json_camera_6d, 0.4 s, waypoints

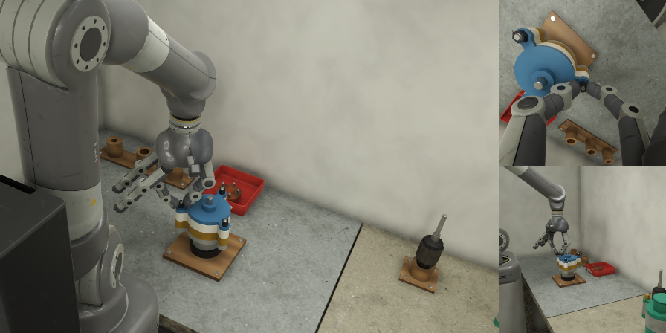R -142 65 1092, -11 81 58, -96 6 -27, 7, tips 0 -16 177, 30 126 156, 0 15 179, -30 126 156. Camera 853, 11 -81 -58
{"arm": {"position": [-0.142, 0.065, 1.092], "rotation": [0.247, 0.589, -0.769, -0.962, 0.056, -0.266], "gripper": 0.007, "thumb": [0.000, -0.016, 0.177], "index": [0.030, 0.126, 0.156], "middle": [0.000, 0.015, 0.179], "ring": [-0.030, 0.126, 0.156]}}

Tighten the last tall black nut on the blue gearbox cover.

{"arm": {"position": [-0.142, 0.066, 1.093], "rotation": [-0.428, 0.489, -0.760, -0.897, -0.333, 0.291], "gripper": 0.000, "thumb": [0.000, -0.003, 0.171], "index": [0.030, 0.125, 0.156], "middle": [0.000, -0.002, 0.172], "ring": [-0.030, 0.126, 0.157]}}
